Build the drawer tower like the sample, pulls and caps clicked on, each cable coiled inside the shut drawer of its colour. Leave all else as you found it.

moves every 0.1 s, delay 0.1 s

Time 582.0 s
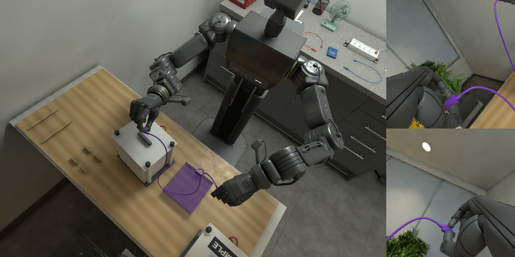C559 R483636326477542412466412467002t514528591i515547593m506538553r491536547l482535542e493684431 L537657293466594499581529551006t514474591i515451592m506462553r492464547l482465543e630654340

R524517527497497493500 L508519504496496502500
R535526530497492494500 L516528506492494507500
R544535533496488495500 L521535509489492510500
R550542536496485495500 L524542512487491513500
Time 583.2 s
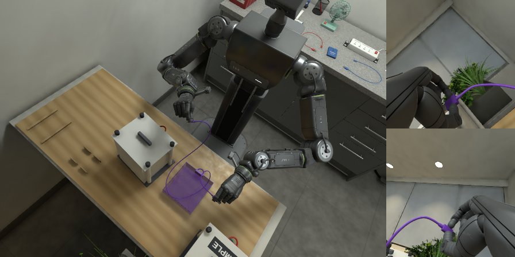C559 R519665352520535408465415460002t514528591i515547593m506538553r491536547l482535542e497711461 L540700297452566442544575549006t514474591i515451592m506462553r492464547l482465543e644699352

R485486480501494502500 L453548499482479504500e423544541
R481481473502494503500 L457537497484483501500
R478478469503494503500 L464524495487488498500
R476475466503494503500 L477502489492494496500
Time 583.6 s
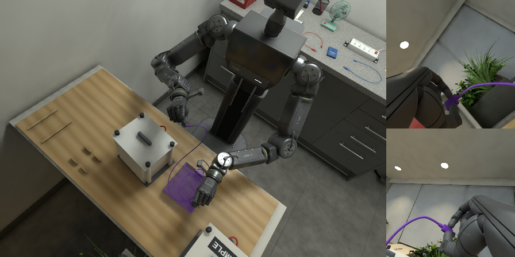C559 R513660343526537411470415456002t514528591i515547593m506538553r491536547l482535542e489700455 L525714294464552422532585542006t514474591i515451592m506462553r492464547l482465543e621710364

R475474465503495504500 L489482483496498494500
R475474467503496504500 L499460478500501493500
R477476469503496504500 L505445475502503493500e503471474
R480479474503497503500 L508439476503504492500e507465470
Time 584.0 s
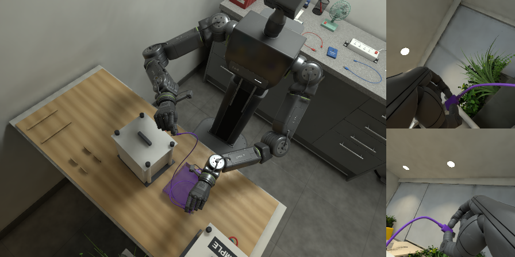C559 R504652331530542414477416451002t514528591i515547593m506538553r491536547l482535542e482681448 L523703287469553421538583540006t514474591i515451592m506462553r492464547l482465543e617704359

R484483480502498502500 L509444479504504491500e506463472
R489488488502499502500 L506461487505502491500e502469480
R494494496 L503482494505499491500
R500500506501501501500 L497510502505496489500
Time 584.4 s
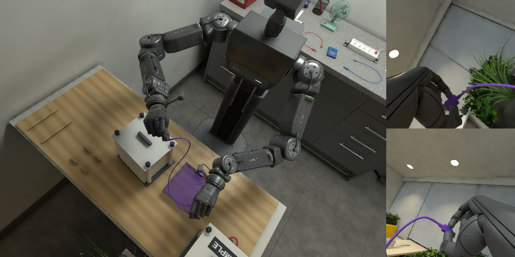C559 R499647325530544416480416449002t514528591i515547593m506538553r491536547l482535542e480668445 L525689281473560425548576543006t514474591i515451592m506462553r492464547l482465543e618693351

R504506513501501500500 L493533507506493488500
R507510520501502500500 L489552512508490487500
R509513526501503500500 L488562514509489488500
R511515530501503500500 L489565514510489489500e465505521
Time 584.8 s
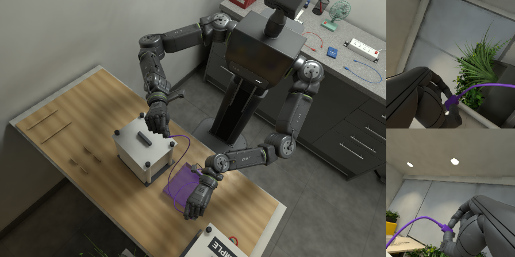C559 R500650330529545416479417448002t514528591i515547593m506538553r491536547l482535542e480671448 L523702283487568428553566553006t514474591i515451592m506462553r492464547l482465543e613694354

R511516533501504500500 L493563515511491490500e469504520
R512516533501504500500 L502558520513494493500e484509516
R512516532501504501500 L512555528514497495500e502519512
R512515529501504501500 L524552538516499497500e523529509
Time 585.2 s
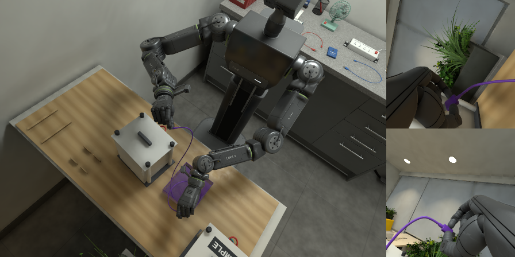C559 R504656343524547415476418448002t514528591i515547593m506538553r491536547l482535542e480685458 L522727291503580440554550568006t514474591i515451592m506462553r492464547l482465543e604699361

R511513526500505500500 L531548545516501499500e536533508
R509510519500505500500 L531539543515502500500
R506507514500505500500 L526529535511503500500
R504504507e501504504 L516517521507502500500
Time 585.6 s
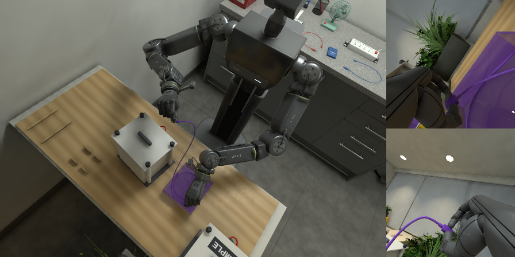C559 R506660350519547414474418449002t514528591i515547593m506538553r491536547l482535542e482690463 L530741305503588453555538574006t514474591i515451592m506462553r492464547l482465543e614708363

Re499499502
hold
hold
hold
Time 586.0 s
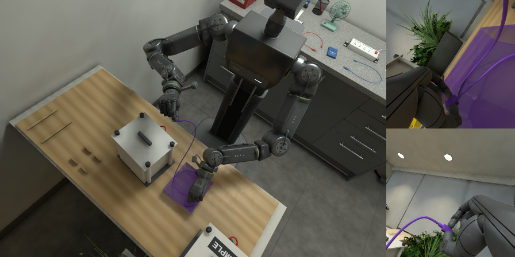C559 R506661351518547414473418450002t514528591i515547593m506538553r491536547l482535542e482691465 L533744308502590457556535575006t514474591i515451592m506462553r492464547l482465543e619711365

hold
hold
R502499501
R503499501 L502498500
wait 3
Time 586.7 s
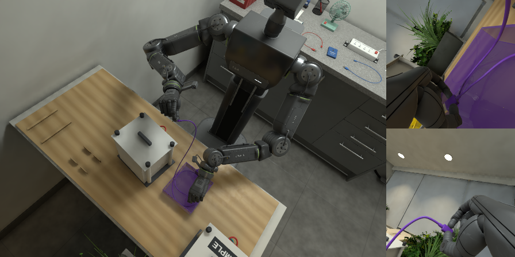C559 R507661351518547414473418450002t514528591i515547593m506538553r491536547l482535542e482691465 L533744308502590457556535575006t514474591i515451592m506462553r492464547l482465543e619711365

R502496495499502501500 Lt502484492i504516489
R502492489498504502500 Lt500494498i501506497
R504486479495506504500 Lt500501500i500499500
R505481471493507506500 Lt500502500
R507476463491508508500 L502498500t500502500i500498500
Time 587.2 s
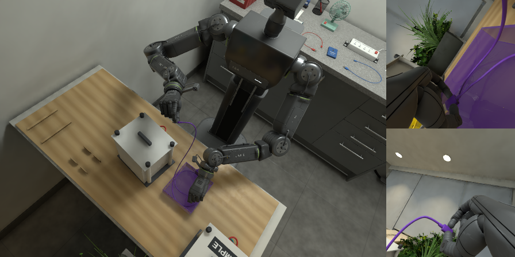C559 R507658346512544411473415454002t514528591i515547593m506538553r491536547l482535542e485694456 L533744308502590457556535575007t514475591i515450592m506462553r492464547l482465543e619711365

R509474459490508509500 L503494499t500503500i500498500
R511475458490509510500 L506484497t499505500i499493499m500500501r500501501l500500501
R513476459489509510500t503520488 L509473495t500505500i499492499m500501504r500502503l500500502
R515481465490509510500 L513461492t500502499i499494499m500500505r500501505l501502504
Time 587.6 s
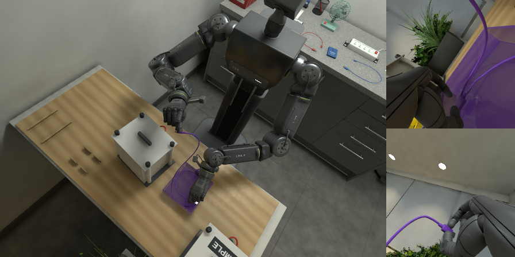C559 R509649331499535406479408466002t514528591i515547593m506538553r491536547l482535542e495696438 L534741308502590457556535575014t514480591i515445592m506462553r492465547l481465543e621710363

R518486471490508508500 L516454489i500498500m500500505l500501502
R522494481491509507500 L519450487m500500505r500500502l501501504e513483481
R527501491491509506500 L522449486500501500500t500499500r500500503l500501504
R533508501491510505500e545528488 L530449485499505501500m500501503
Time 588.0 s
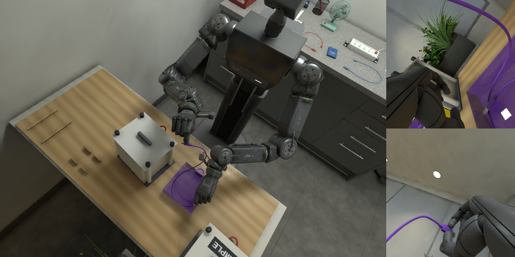C559 R514645321488524404484404478002t515528591i515547593m506538553r491536547l482535542e504699429 L539728304502590457556535575017t514481590i514441592m506462559r492466552l482466547e624707359

R538513508491510504500e540526495 L540449485499510503500
R542517513492510504500e532523500 L553449485498517506500r500500502
R542519515492510504500e523518503 L563450486498522509500
R538522515494510504500e517514504 L566454487498521509500
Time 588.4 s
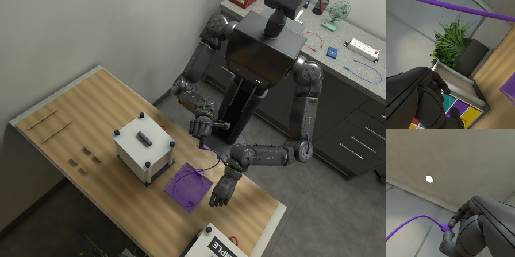C559 R526649323475514404488401489002t515527591i515546593m506538553r491536547l482535542e518708426 L551710299494590456563538568015t514480590i514441592m506463562r492466554l482467550e639700353

R531523514495511504500e517513505 L563460488499517509500
R519526511498511504500 L554469489499511507500
R507529506501511504500 L546476490500506505500
R493536502507512504500 L540481490500502504500
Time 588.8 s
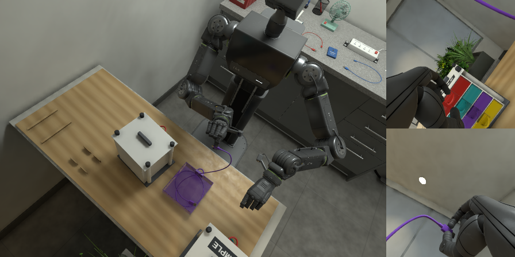C559 R538657327462506408492400496002t515527591i515546593m506538553r491536547l482535542e525713428 L573696294476587457572546553015t514480590i514441592m506463562r492466555l482467550e667690353

R481543499512513503500 L537485490
R471551496518515502500 L535487491500500502500
R464553495522515501500e500505507 L532489492500500502500
R460553493525516500500e499501503 L529492493
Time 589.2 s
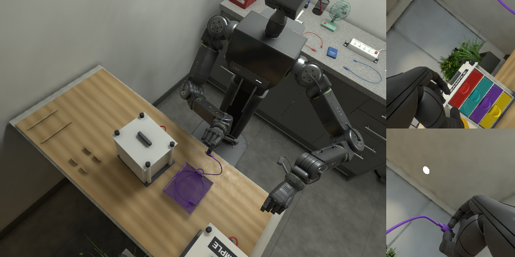C559 R532672327448515416495401485002t515527591i515546593m506538553r491536547l482535542e527717432 L587690290471586458571549551015t514480590i514441592m506463562r492466555l482467550e679682356

R459549491527515499500e499497497 L524494494
R461539489526513500500e499493491 L515497496
R465528487524511500500e498489486
R469515485522508502500
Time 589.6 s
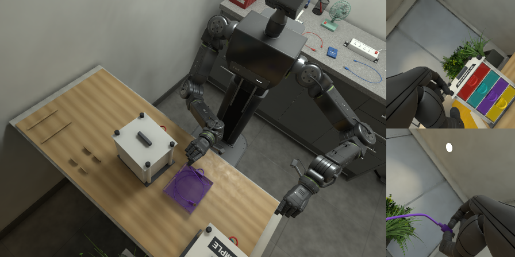C559 R518690324434538435490410457002t515527591i515546593m506538553r491536547l482535542e527717432 L596688288470586458570550551015t514480590i514441592m506463562r492466555l482467550e686676359

R472506483520506503500
R473500480519505505500
R474499478519505506500e491469473
R475498477519505507500e488463472
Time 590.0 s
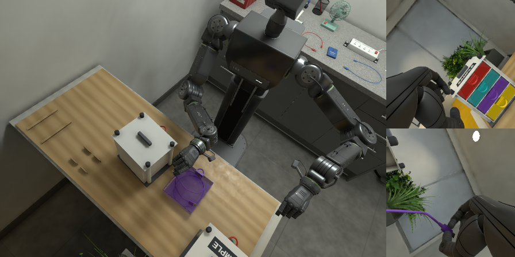C559 R507695318427549453489423437002t515527591i515546593m506538553r491536547l482535542e525711425 L596688287470586458570550551015t514480590i514441592m506463562r492466555l482467550e686676359

R476498478518504508500e488460473 L500499502
R479498481516504508500e492462476
R483499486514504507500e496466479
R490501491511504505500e499473485
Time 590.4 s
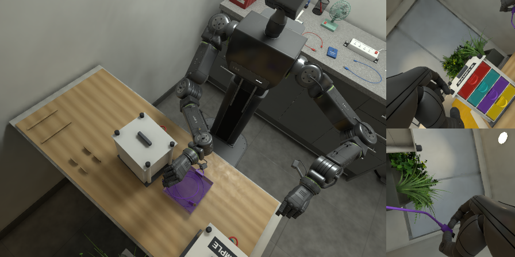C559 R497696309419550470492440420002t515527591i515546593m506538553r491536547l482535542e521695415 L596688287471586458570549551015t514480590i514441592m506463562r492466555l482467550e686676359

R496505496509502503500e501482489
R504518501507500502500e500492495
R511533505506498502500e499500500
R517547507505496502500e498504503
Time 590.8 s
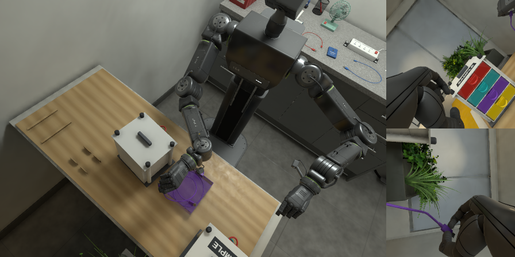C559 R497700307416549478493449414002t515527591i515546593m506538553r491536547l482535542e521691412 L596688287470586458570550551015t514480590i514441592m506463562r492466555l482467550e686676359

R521554509504495501500e501508504
R522553511504495501500e504513506
R521547513503495500500e506517507
R518533514
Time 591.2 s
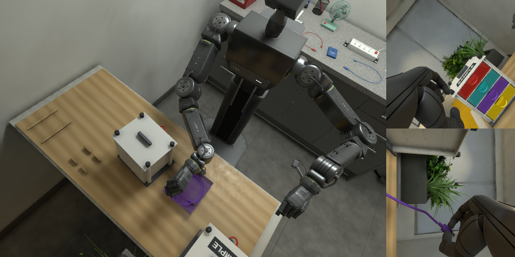C559 R503716310416549476498453412002t515527591i515546592m506538553r491536547l482535542e521694414 L596688287470586458570549551015t514480590i514441592m506463562r492466555l482467550e686676359

R514519515
R509508516499501498500
R506502518497502496500t501521487
R503499519495504493500
